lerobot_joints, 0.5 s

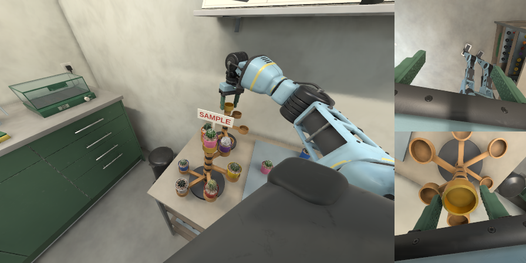R joints 106 51 -70 57 -101 103 -163, 577 -504 254, 1 0 -100, 24 97 0, 63. L joints 25 125 14 115 130 -91 43, 334 396 420, 0 0 -100, 26 -97 0, 110. Torso joints 463. Base. Head -32 40. Camera 150 -45 590, 65 -41 -64, -53 -85 0
{"right_j1.pos": 106.0, "right_j2.pos": 51.4, "right_j3.pos": -70.3, "right_j4.pos": 56.8, "right_j5.pos": -101.4, "right_j6.pos": 102.6, "right_j7.pos": -162.6, "right_grip.pos": 58, "left_j1.pos": 25.2, "left_j2.pos": 125.2, "left_j3.pos": 13.8, "left_j4.pos": 114.9, "left_j5.pos": 130.1, "left_j6.pos": -91.3, "left_j7.pos": 43.0, "left_grip.pos": 100, "t1.pos": 463.0, "forward.pos": 0.0, "left.pos": 0.0, "turn_left.pos": 0.0, "pan.pos": -32.1, "tilt.pos": 40.0}

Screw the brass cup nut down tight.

{"right_j1.pos": 105.9, "right_j2.pos": 51.4, "right_j3.pos": -70.2, "right_j4.pos": 56.8, "right_j5.pos": -101.4, "right_j6.pos": 102.6, "right_j7.pos": -162.4, "right_grip.pos": 43, "left_j1.pos": 25.2, "left_j2.pos": 125.2, "left_j3.pos": 13.8, "left_j4.pos": 114.9, "left_j5.pos": 130.1, "left_j6.pos": -91.3, "left_j7.pos": 43.0, "left_grip.pos": 100, "t1.pos": 463.0, "forward.pos": 0.1, "left.pos": -0.1, "turn_left.pos": 0.0, "pan.pos": -32.1, "tilt.pos": 40.0}
